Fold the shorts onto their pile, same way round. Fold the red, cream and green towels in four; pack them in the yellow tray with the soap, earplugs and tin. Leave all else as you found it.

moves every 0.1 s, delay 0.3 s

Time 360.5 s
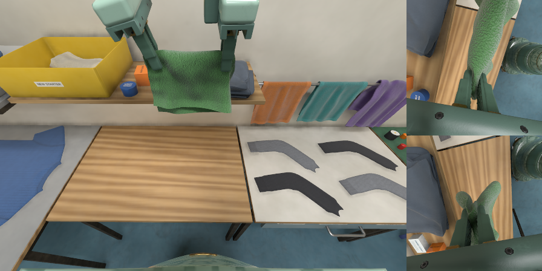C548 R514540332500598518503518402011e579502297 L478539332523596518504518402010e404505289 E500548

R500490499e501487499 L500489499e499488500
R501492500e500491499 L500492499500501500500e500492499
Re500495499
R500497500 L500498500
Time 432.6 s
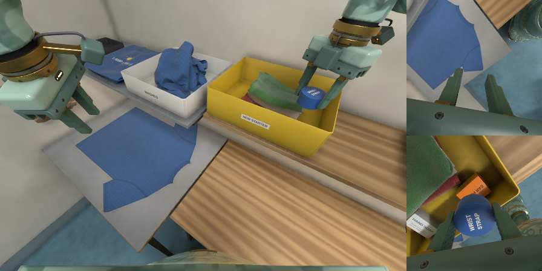C548 R567561333493600495551499414055e617517281 L443558308499598521500521402036e378514267 E500548

R477504518501485500500
R478506516500486500500
R479508514500487500500
R482512510501489500500
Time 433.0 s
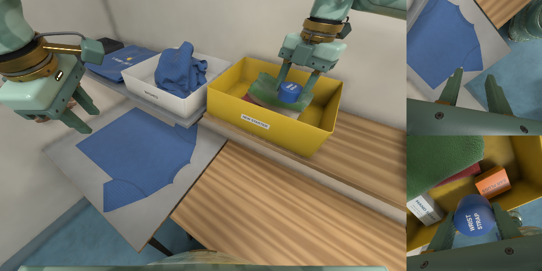C548 R557563341494600494569500428055e607516290 L443558308499598521500521402036e378514267 E500548

R485515507501491500500
R490514504500494500500
R493511502500496501500
R496506500
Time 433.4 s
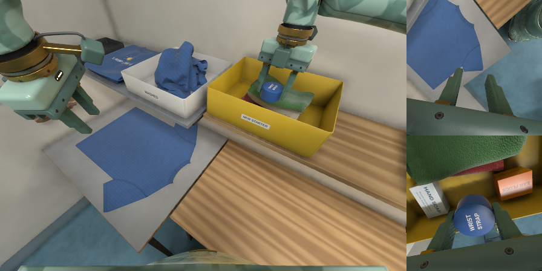C548 R549568346495600493580500440055e599517295 L443558308499598521500521402036e378514267 E500548

R499501499501499500500
hold
R500499500
R500500500
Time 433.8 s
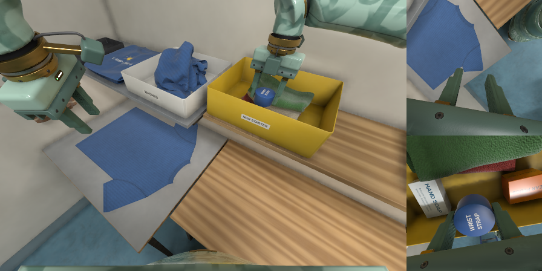C548 R547571347495600493583500444055e597519297 L443558308499598521500521402036e378514267 E500548

hold
hold
R500503499
R500507499
R500513499
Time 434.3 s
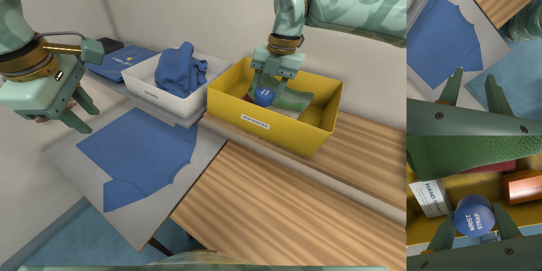C548 R547571347495600493583500444055e597519297 L443558308499598521500521402036e378514267 E500548

R500517500
R500519500
R500519499
R500519499
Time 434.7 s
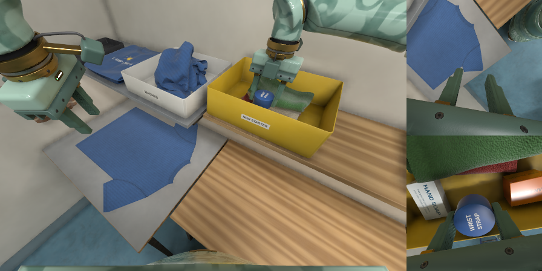C548 R547575347495600493583500444055e598522297 L443558308499598521500521402036e378514268 E500548

R500519499499500501500
R500519499
R500518499
R500514500
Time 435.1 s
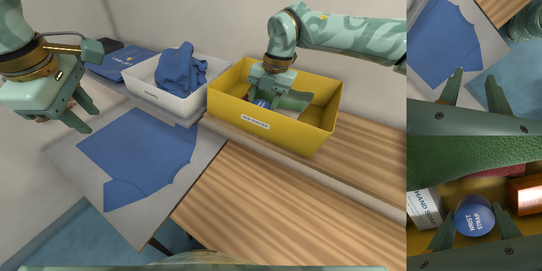C548 R547584347495600493583500444055e599527298 L443558308499598521500521402036e378514267 E500548

R500510499
R500505499
hold
hold
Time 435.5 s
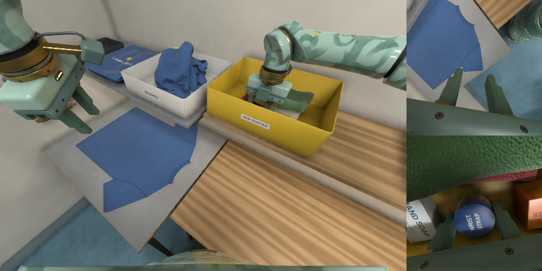C548 R547591347495600492583500444055e599530298 L443558308499598521500521402036e378514267 E500548

R500499500
hold
R500501500
R500503499
R500504499
R500504500
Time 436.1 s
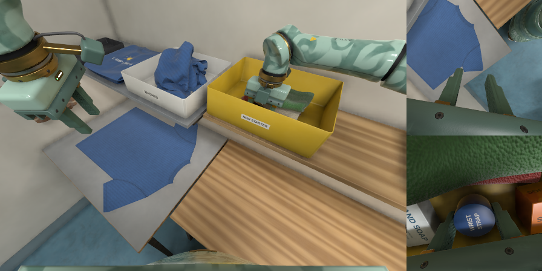C548 R547592347495600492583500444055e599531298 L443558308499598521500521402036e378514267 E500548

R500504500
R500504499
R500504499
R500504500
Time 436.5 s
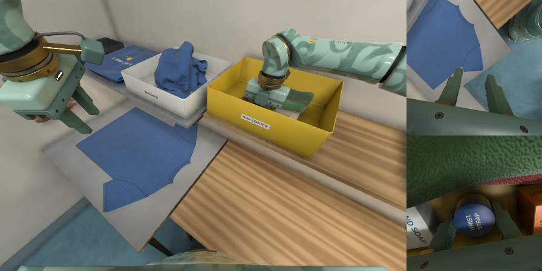C548 R547594347495600492583500444055e599532299 L443558308499598521500521402036e378514267 E500548

R500499500
hold
R500499500
hold
